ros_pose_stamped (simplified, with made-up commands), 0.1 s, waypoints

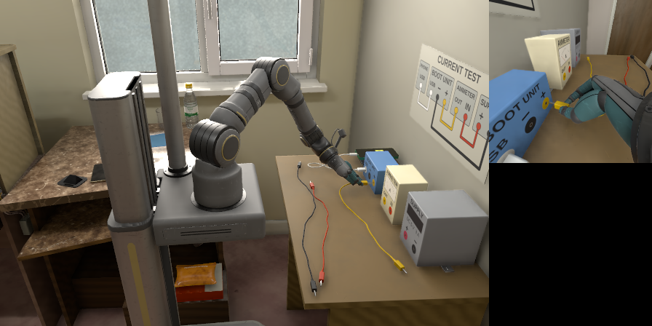R 511 158 35, 74 -10 -67, -12 -99 1, 0, tips 15 30 103, 14 49 105, 6 38 52. Base. Camera 78 -905 693, 5 88 -47, 100 -7 -3
pose: {position: {x: 0.5106, y: 0.1585, z: 0.0354}, orientation: {x: 0.913, y: -0.052, z: 0.405, w: 0.029}}
gripper: {position: 0.0003}
thumb: {thumb_x: 0.0153, thumb_y: 0.0305, thumb_z: 0.1034}
index: {index_x: 0.0137, index_y: 0.0487, index_z: 0.1047}
middle: {middle_x: 0.0058, middle_y: 0.0382, middle_z: 0.0523}
base: {forward: 0.0000, left: 0.0000, turn_left: 0.000}

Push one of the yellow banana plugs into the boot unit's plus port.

pose: {position: {x: 0.5074, y: 0.1587, z: 0.0353}, orientation: {x: 0.913, y: -0.052, z: 0.405, w: 0.029}}
gripper: {position: 0.0000}
thumb: {thumb_x: 0.0173, thumb_y: 0.0502, thumb_z: 0.0945}
index: {index_x: 0.0172, index_y: 0.0284, index_z: 0.0945}
middle: {middle_x: 0.0058, middle_y: 0.0372, middle_z: 0.0532}
